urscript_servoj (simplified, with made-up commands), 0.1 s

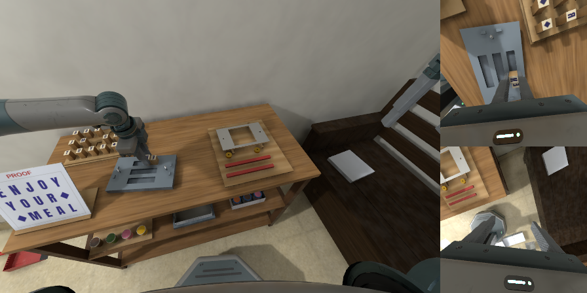R joints 122 82 -88 121 -67 116 -118, 388 -473 326, 0 0 -100, -30 -96 0, 102. L joints 93 52 -103 122 79 -78 -18, 535 256 58, 11 1 -99, 99 0 11, 23. Torso joints 659. Base. Camera 132 -6 581, 65 -4 -76, -6 -100 0
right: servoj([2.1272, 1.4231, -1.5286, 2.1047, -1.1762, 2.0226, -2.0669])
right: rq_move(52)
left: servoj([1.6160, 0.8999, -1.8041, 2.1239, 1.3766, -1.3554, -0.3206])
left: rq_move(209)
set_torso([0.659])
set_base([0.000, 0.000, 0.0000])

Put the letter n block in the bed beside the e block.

left: servoj([1.6145, 0.8741, -1.8001, 2.0475, 1.4706, -1.3774, -0.3885])
left: rq_move(225)
set_base([0.000, 0.000, 0.0002])
